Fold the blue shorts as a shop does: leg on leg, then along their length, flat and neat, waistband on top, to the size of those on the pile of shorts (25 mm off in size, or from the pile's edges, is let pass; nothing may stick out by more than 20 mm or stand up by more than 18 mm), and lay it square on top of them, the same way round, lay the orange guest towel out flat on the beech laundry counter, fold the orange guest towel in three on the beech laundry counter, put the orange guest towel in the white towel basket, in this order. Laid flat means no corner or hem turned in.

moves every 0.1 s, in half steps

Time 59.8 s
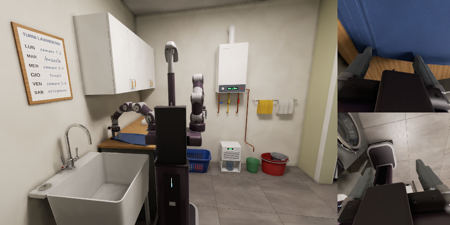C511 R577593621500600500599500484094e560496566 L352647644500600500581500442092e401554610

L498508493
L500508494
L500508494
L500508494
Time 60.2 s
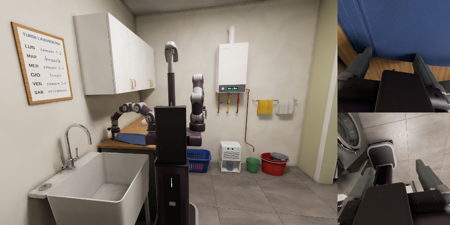C511 R577593621500600500599500484094e560496566 L352649644500600500581500442092e400555610

L500508494
L500508497
L500508497
L501508496
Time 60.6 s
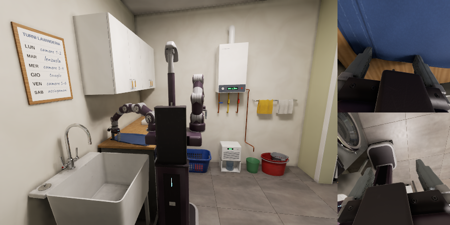C511 R577593621500600500599500484094e560496566 L351651643500600500581500442092e400557610

L501506496
L501504496
hold
hold
L501492499503492497500
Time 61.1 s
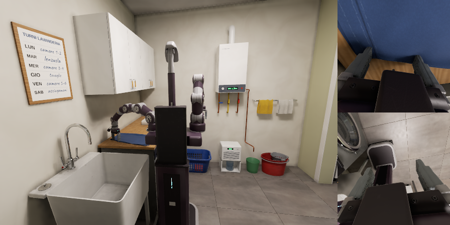C511 R577593621500600500599500484094e560496566 L351651643500600500581501442092e400557609

L499482501505486494497
L499472504505482494500
L497466506505482494497
Re500502500 L498466509505484494500e490478499
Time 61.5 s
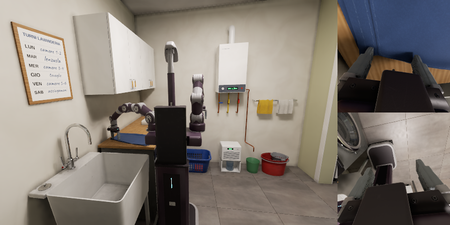C511 R577593621500600500599500484094e560496566 L351647644503600504587499451086e399555608

L498472509507484493500
L499482510511480494500
L495490514514476494496
L492492517515476495500
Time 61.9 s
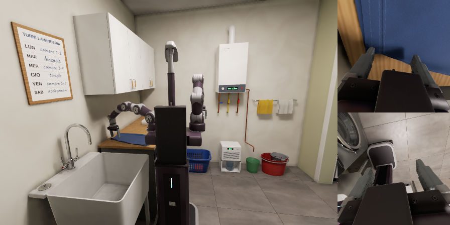C511 R577593621500600500599500484094e560497566 L350643647507599512593498464082e397553607

L491492522515476495497
L491492525517476496500
L492494527517474496500
L490494529515474495500
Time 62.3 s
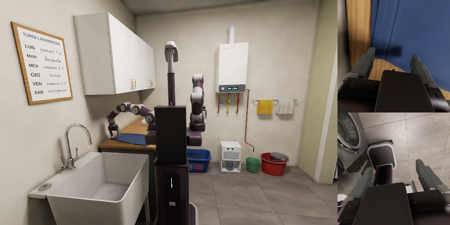C511 R577593621500600500599500484094e560497566 L347642652507597524598498482079e396554606

L489494530515476495495
L488494532517476496500
L488496532517474496497
L489494530517474496500
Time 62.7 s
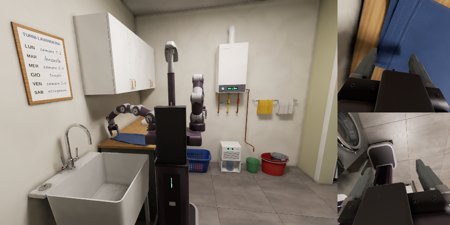C511 R577593621500600500599500484094e560497566 L345641659505594535600495500071e395557607

L492494527515476495497
L491496525515476495500
L493496523517476496500
L494496519517474496500
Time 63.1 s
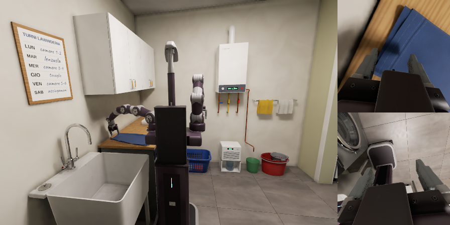C511 R577593621500600500599500484094e560497566 L342641665501589545598491517068e395559607

L495494514515476495500
L496496507510486498500
L499496501506494500497
hold
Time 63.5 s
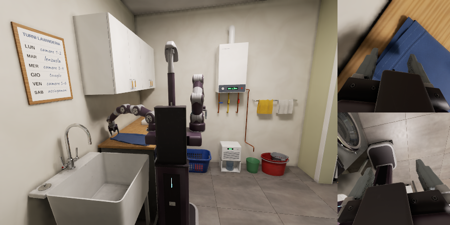C511 R577593621500600500599500484094e560497566 L341641667497586551595487527065e395558606

L503496497500500500500
L503498497
hold
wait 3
L504496498
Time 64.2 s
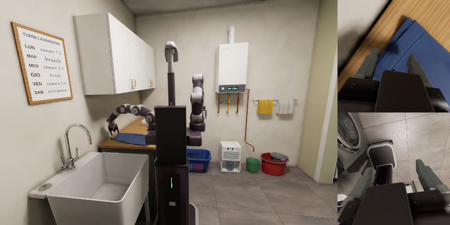C511 R577593621500600500599500484094e560497566 L341641667497586551595487527065e395558606

hold
hold
L501498499
hold
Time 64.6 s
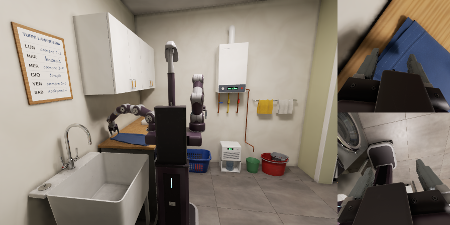C511 R577593621500600500599500484094e560497566 L342641667497586551595487527065e395557606

hold
L501502499
L501506499
L500510497
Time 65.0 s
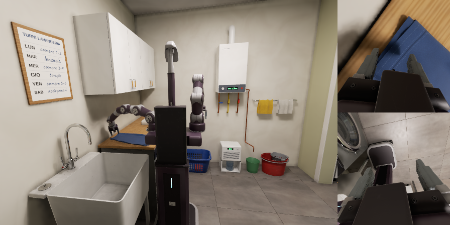C511 R577593621500600500599500484094e560497566 L342642667497586551595487527065e395558606

L499508499
L499508499
L500508500
L500510500499502501500
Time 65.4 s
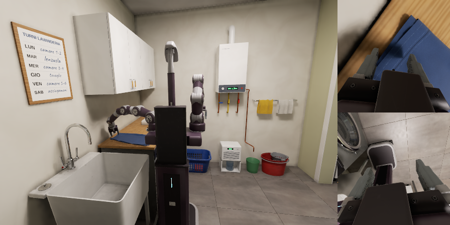C511 R577593621500600500599500484094e560497566 L341644668497586551595487527065e395561606

L499508499
L500510497
L500510497
L500508500
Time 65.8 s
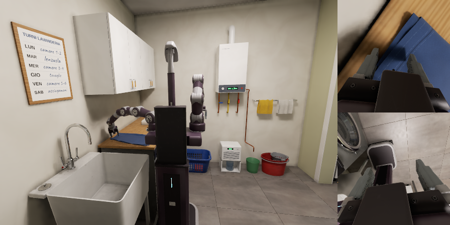C511 R577593621500600500599500484094e560497566 L340647668497586551596488526065e394564607

L500508500
L501508499
L500504497501500501500
hold
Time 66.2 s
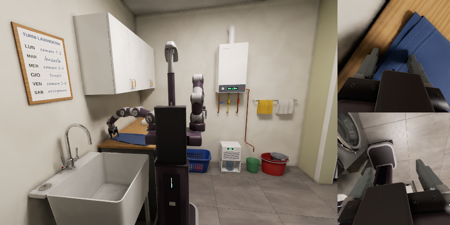C511 R577593621500600500599500484094e560497566 L340649668497586551596488526065e394566607

L501496499
hold
hold
L501500499
L501504499
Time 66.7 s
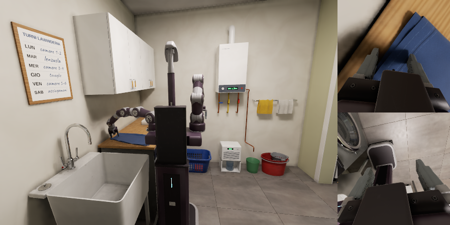C511 R577593621500600500599500484094e560497566 L340649668497586551596488526065e394566607

L503506497
L503506497
L503506497
hold
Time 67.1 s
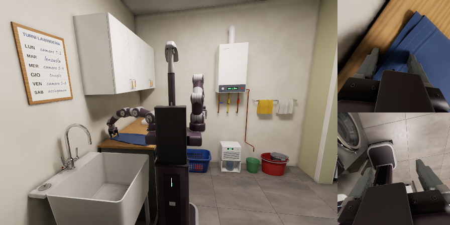C511 R577593621500600500599500484094e560497566 L340650668496586551596488526065e394567607

L501508499
hold
L503506497
hold
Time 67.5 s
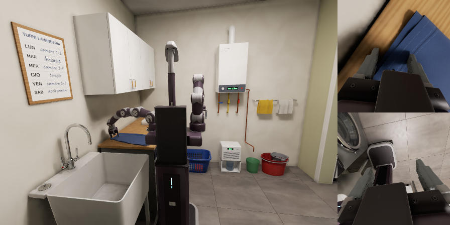C511 R577593621500600500599500484094e560497566 L340650668496586551596489526065e394567607

hold
L504506498500500497495
L506506500
L508506500499500499495
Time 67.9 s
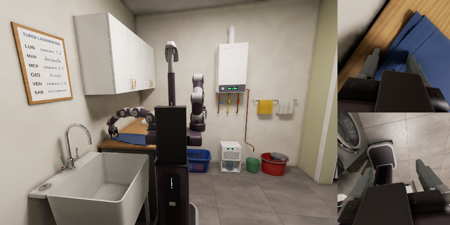C511 R577593621500600500599500484094e560497566 L340650668496586551596488526055e394567607

L510506501
L513504501500500497490
L514506502500500497490
L514504502501500499496
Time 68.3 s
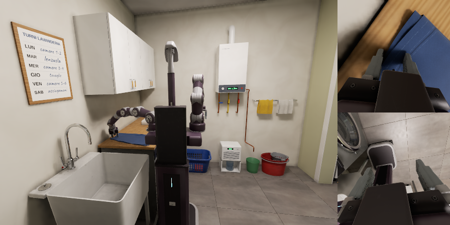C511 R577593621500600500599500484094e560497566 L341650668496586551596489527044e394566607

L516506503
L513506504500502497493
L514506502
L511506502499500499494
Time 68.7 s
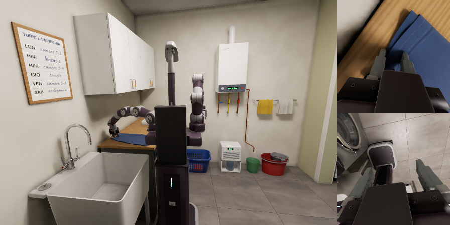C511 R577593621500600500599500483094e560497566 L343650669497586551596488526030e395565607

L511506502500500500500
L511506502500500500494
L511506502
L510506501500500500493
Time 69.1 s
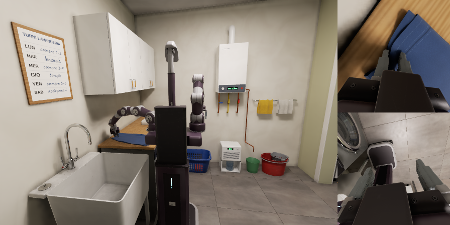C511 R577593621500600500599500484094e560497566 L345650669497586551596488527018e396564608

L513506501
L513508501499500499493
L513508501
L510508501499502499493
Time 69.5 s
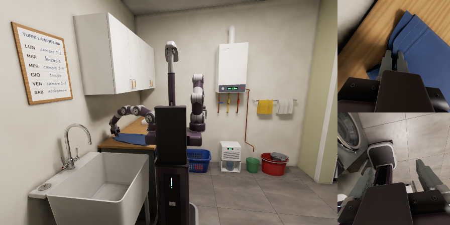C511 R577593621500600500599500484094e560497566 L346650669496586551596488527013e396562608

L508506500500502500494
L506508500500500500495
L506508500499500499495
L506508500
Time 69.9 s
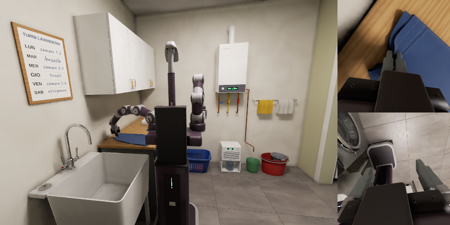C511 R577593621500600500599500484094e560497566 L346649669497586551596488526006e396562608

hold
L504506501
hold
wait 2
L508486500499504501500
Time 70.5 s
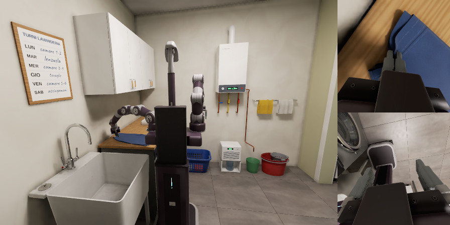C511 R577593621500600500599500484094e560497566 L346649669497586551596488526006e396562608

L515470498496506504500
L518452498496508504500
L522440496496510504500
L524430494496510504500
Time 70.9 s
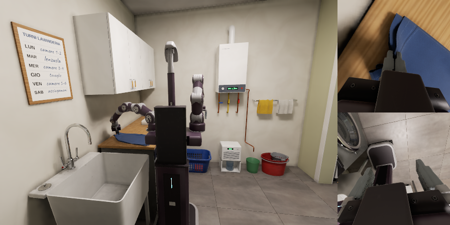C511 R577593621500600500599499484094e560497566 L349641669497587549597491522006e399552608

L527428494496508504500
L528432493496508504500
L531436493496510504500
L534440492496510504500
